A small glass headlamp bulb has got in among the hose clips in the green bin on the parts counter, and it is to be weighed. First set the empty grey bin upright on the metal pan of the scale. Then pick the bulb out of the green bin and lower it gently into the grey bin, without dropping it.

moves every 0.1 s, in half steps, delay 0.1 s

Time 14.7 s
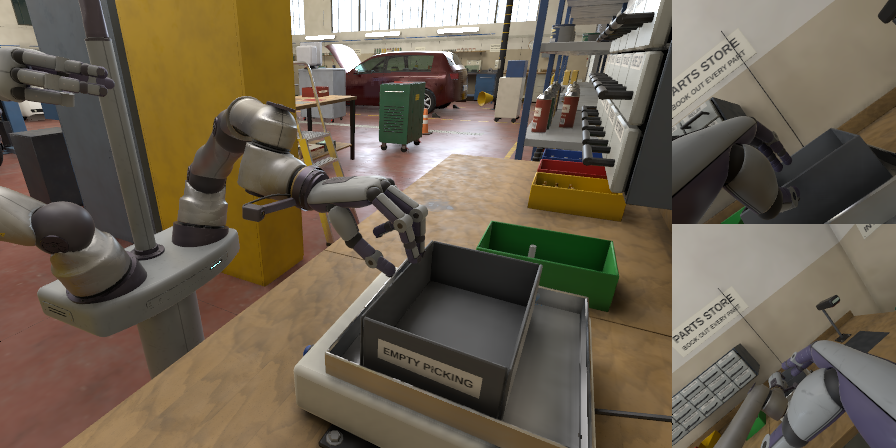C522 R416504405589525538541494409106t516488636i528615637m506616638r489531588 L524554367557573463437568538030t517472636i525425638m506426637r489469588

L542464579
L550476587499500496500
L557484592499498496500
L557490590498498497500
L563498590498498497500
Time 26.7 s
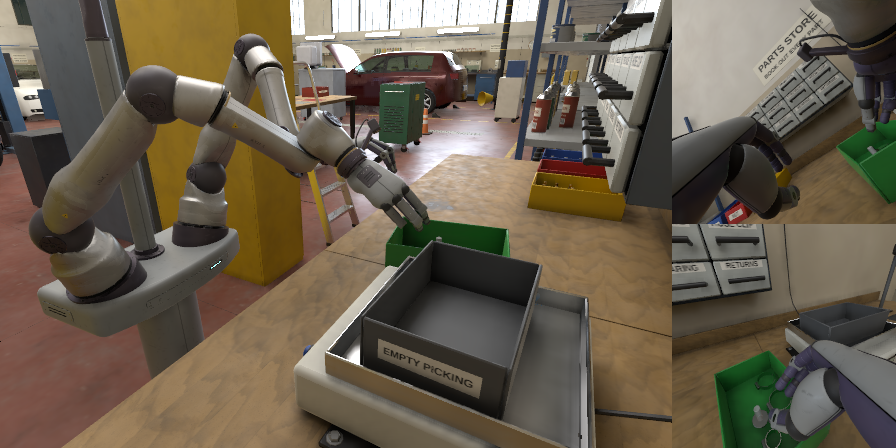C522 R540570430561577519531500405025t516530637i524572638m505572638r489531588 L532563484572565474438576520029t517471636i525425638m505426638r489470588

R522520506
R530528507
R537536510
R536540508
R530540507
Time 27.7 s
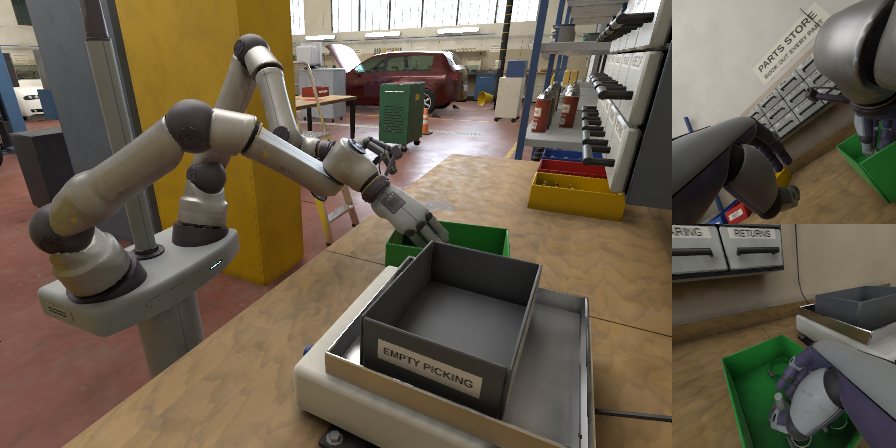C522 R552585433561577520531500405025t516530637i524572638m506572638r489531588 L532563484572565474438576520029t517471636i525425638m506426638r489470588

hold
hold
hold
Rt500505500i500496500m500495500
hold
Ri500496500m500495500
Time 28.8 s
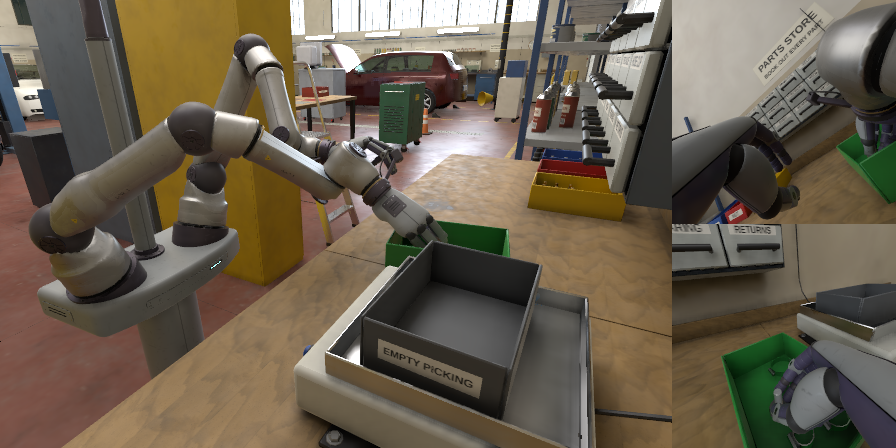C522 R553585433561577519531500405009t517538637i524565638m505563638r489531588 L532563484572565474438576520029t517471636i525425638m505426638r489470588

Rt500502499i500499500m500499499r500500499
Rt500506498i500499499m500499499r500499496
Rr500498495
Ri500498499m500498499r500499495
Ri500496499r500499495
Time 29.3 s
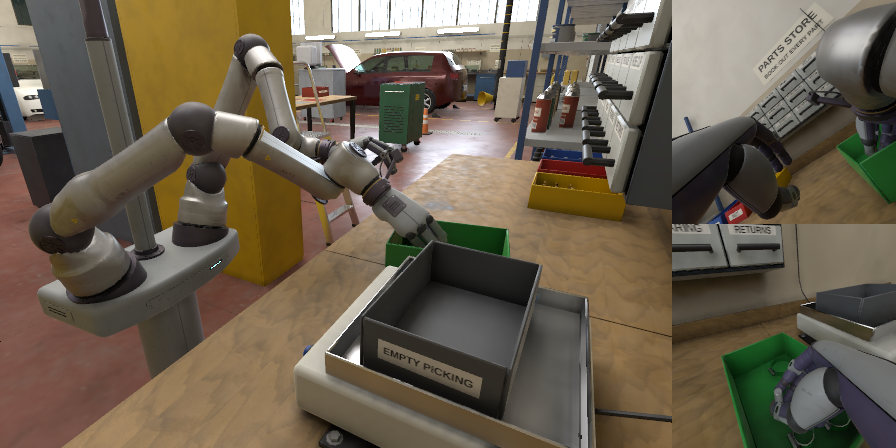C522 R553585433561577520531500405006t516540636i524565638m506560637r489530584 L532563484572565474438576520029t517471636i525425638m505426638r489470588

Rt501503500r500499495
Rr500499495
R500496500t502503499r500499495
R500490500
R500474500
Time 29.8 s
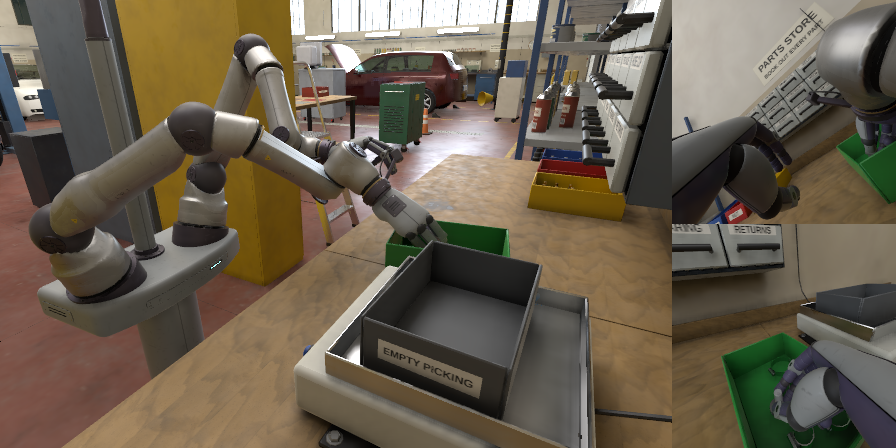C522 R553585433561577520531500405005t516540636i524564638m506559636r489528577 L532563484572565474438576520029t517471636i525425638m506426638r489470588

R502456499
R499438496500502500500
R496422491
R489416478
R480418463500500503500
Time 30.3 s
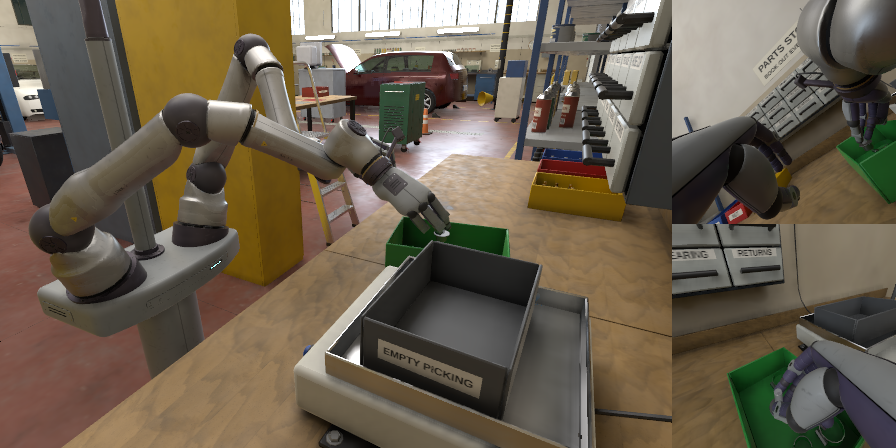C522 R552570432561577519530500405005t516540636i524564638m505559636r489528576 L532563484572565474438576520029t517471636i525425638m506426638r489470588

R473426448500502503500
R467434432
R462440423500502503500
R463446420500502503500
R465452416500504503500
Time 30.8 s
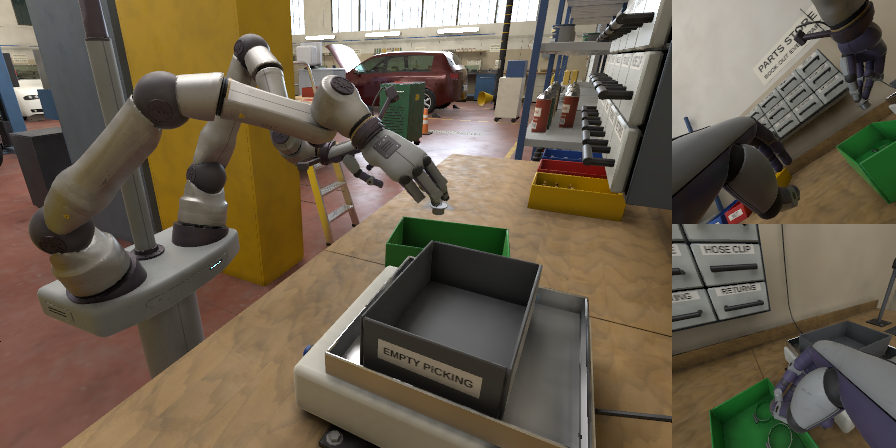C522 R544551415560578518529500404005t516540636i524564638m505559636r489528576 L532563484572565474438576520029t517471636i525425638m505426638r489470588

R466460411498504504500
R467466410498502504500
R469476406498504504500
R472486403500504503500
R477498400500504503500
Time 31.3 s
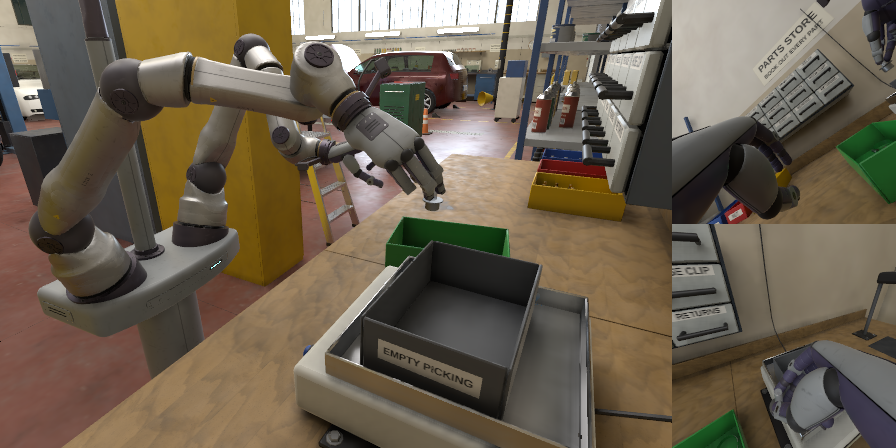C522 R536542391558580516526500403005t516540636i524564638m505559636r489528576 L532563484572565474438576520029t517471636i525425638m505426638r489470588

R479506398500504503500
R484516402498502504500
R485520406498502504500
R489522418500504503500
R492518439
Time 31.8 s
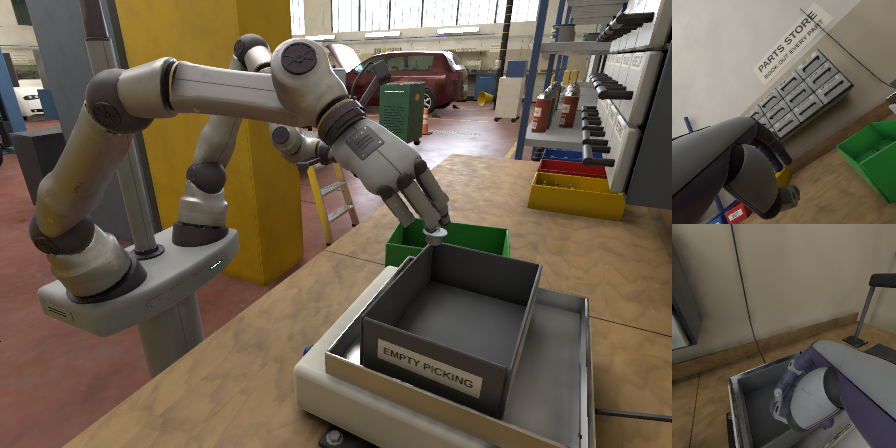C522 R531545364556582514524500403005t516540636i524564638m505559636r489528576 L532563484572565474438576520029t517471636i525425638m506426638r489470588

R493514458498502501500
R496506478
R500502490
R500500497
hold
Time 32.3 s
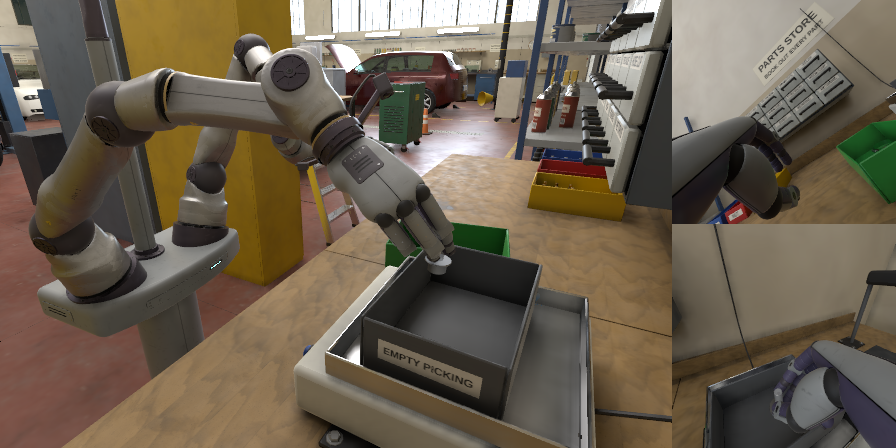C522 R530548356556582513523500403005t516540636i524564638m506559636r489528576 L532563484572565474438576520029t517471636i525425638m505426638r489470588

hold
R502504499t502504499i500495498m500499500
R505512496
R510524493
R514532489
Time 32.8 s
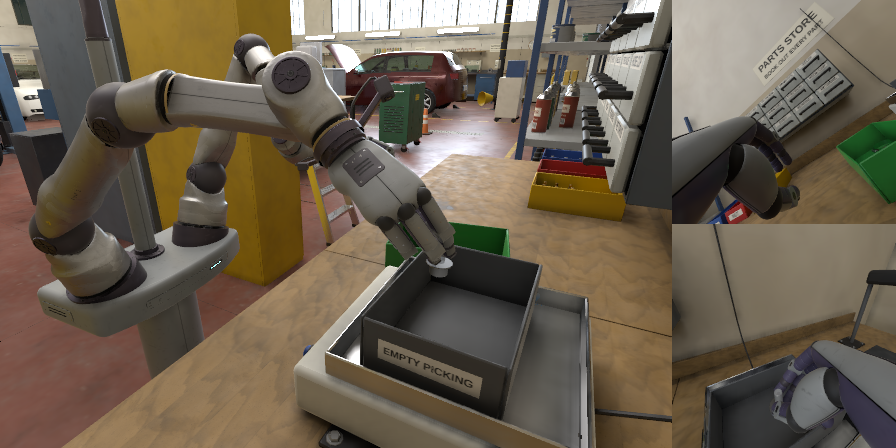C522 R530550355556582513523500403004t516540636i524563637m505558636r489528576 L532563484572565474438576520029t517471636i525425638m505426638r489470588

R516540485
R519546486
R519546486
R518544487
R514534489
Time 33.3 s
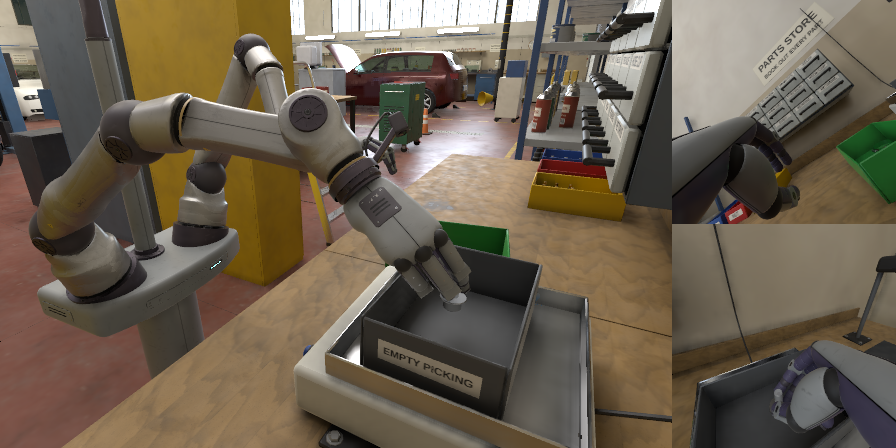C522 R535561352556582513522500403004t516540636i524563637m505558636r489528576 L532563484572565474438576520029t517471636i525425638m506426638r489470588

R510528493
R505520496
R503514498
R502506499
R500504500
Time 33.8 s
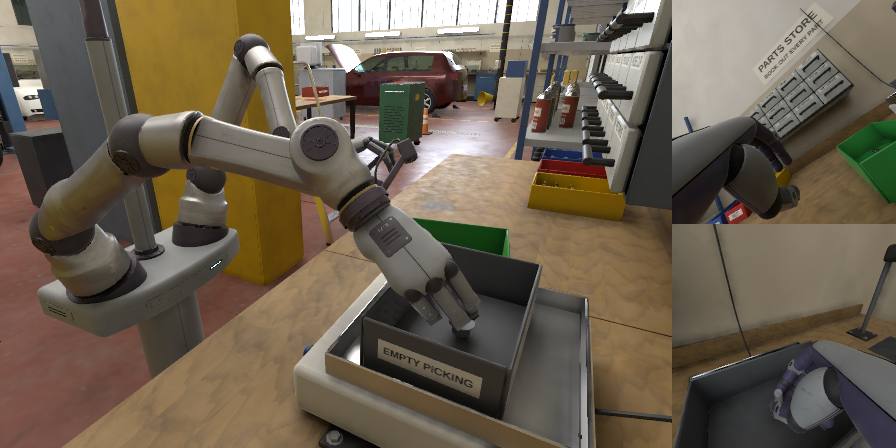C522 R537567350556582513522500403004t516540636i524563637m505558636r489528576 L532563484572565474438576520029t517471636i525425638m506426638r489470588

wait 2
R500502500t502503499i500497499
Rt500501500i500499500
Rt500499500i500501500m500501500
Rt500499500i500501500m500502500
Rt500498500i500502500m500503500
Rt500497500i500502500m500504501
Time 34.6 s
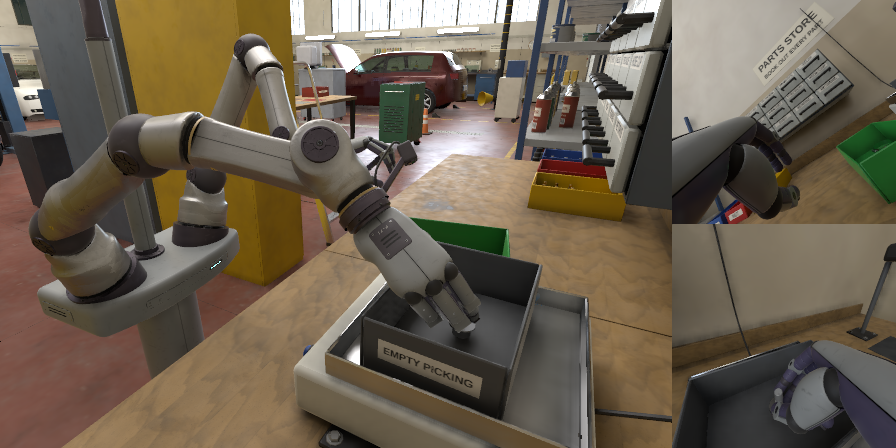C522 R537567351556582513522500403007t516538636i524565638m506559636r489528576 L532563484572565474438576520029t517471636i525425638m506426638r489470588

Rt500494500i501506500m500509501r500500502
Ri500504500m500513502r500501507
Ri500503500m500514502r500502509
Rt500498500i500501500m500510501r500502508
Ri500501500m500502500r500501506
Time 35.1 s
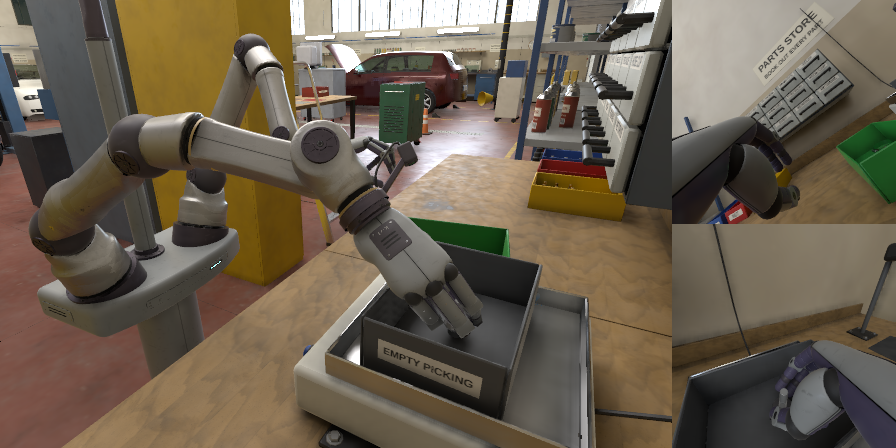C522 R537567351556582513522500403023t516533636i524571638m506575638r489530584 L532563484572565474438576520029t517471636i525425638m505426638r489470588

R499494498i500501500m500497500
R494486499t500498500i500502500m500497500r500501502
R487474502
R478462507 L499500498
R465448516 L499502488
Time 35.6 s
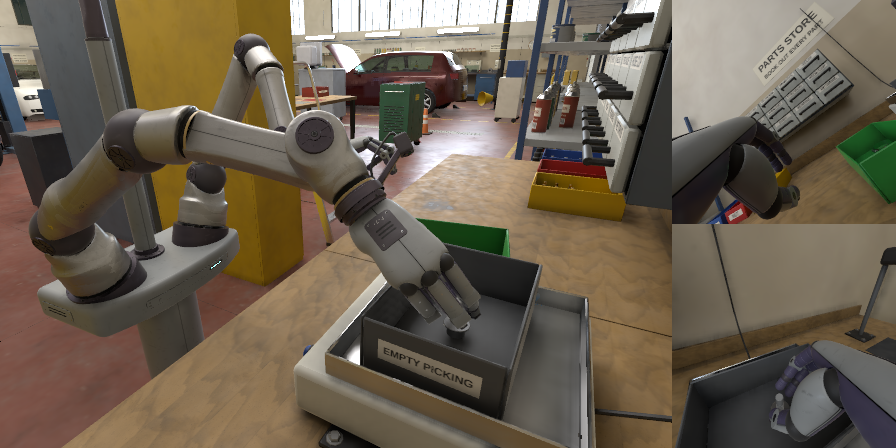C522 R533561351556582513522500403026t516531636i524573638m505573638r489531588 L532563484572565474438576520029t517471636i525425638m506426638r489470588

R451440524t500498500i500502500m500502500 L496504475500502500500
R434442529 L495506454
R420446530t500497500i500503500m500503500 L492510433502504499500
R406456525t500495500i500505500m500505500 L488512414503504500500
R400466520t501497500i500503500m500503500 L487514402503504500500
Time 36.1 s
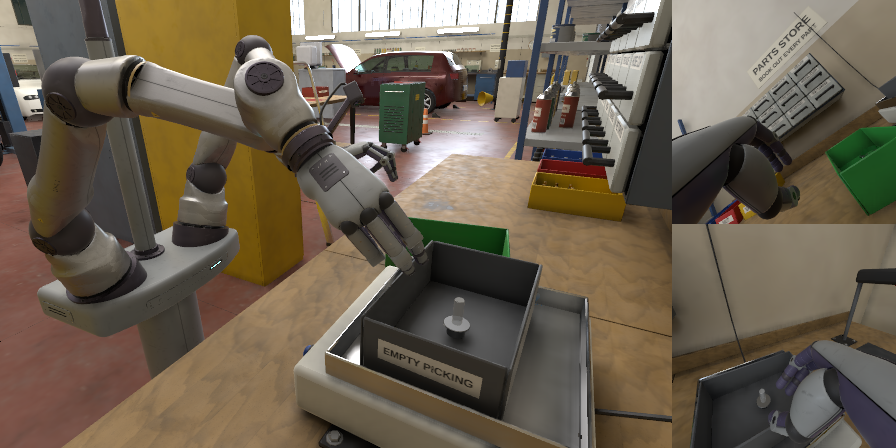C522 R515547358556582512522499402033t516527636i525576638m506576638r489531588 L531565469571565473439576522029t517471636i525425638m505426638r489470588

R396476511t501493500i501507500m500507500 L485514396502504499500
R395480504t500497500i500503500m500503500 L484516399
R400482500t500492500i501507500m500507500 L483514408502502499500
R417488502t500497500i500502500m500502500 L485512424
R440492503t500493500i501507500m500507500 L489508446499500498500
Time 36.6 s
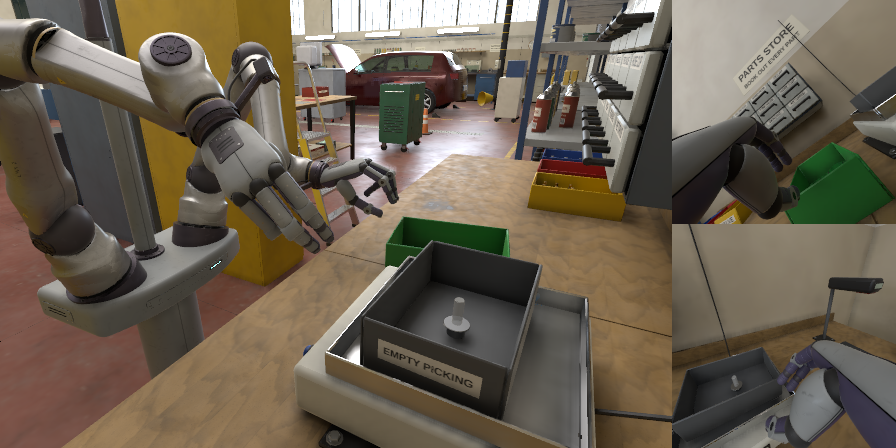C522 R489542360556582512522500402049t516519636i525584638m506584638r489531588 L527569444571565472440576524029t517471636i525425638m506426638r489470588

R460494500t500489500i501510500m500510500 L494506465
R483498500m500510500 L498504484
R494500499
Ri500502500m500502500
hold
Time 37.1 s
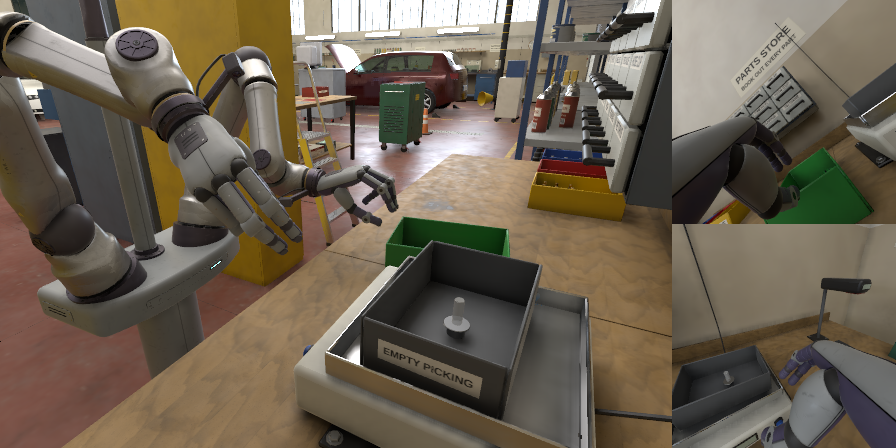C522 R484541359556582513522500403070t516508636i526594638m506595638r489531588 L526570439571564472440577524029t517471636i525425638m505426638r489470588

hold
L504506499
L513514498
L521526494
L525538494
L524544495
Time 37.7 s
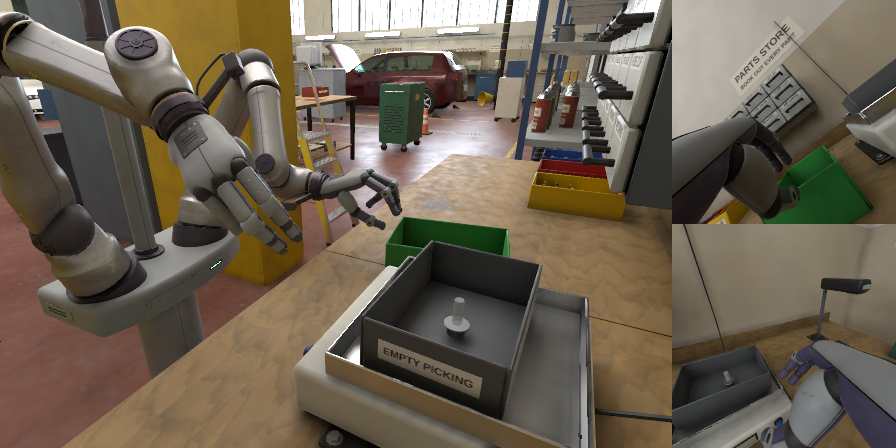C522 R484541360556582513522500403070t516508636i526594638m505595638r489531588 L530574439571564472440576524029t517471636i525425638m506426638r489470588

L519542496
L510534497
L504522499
L500510500
Lt500501501
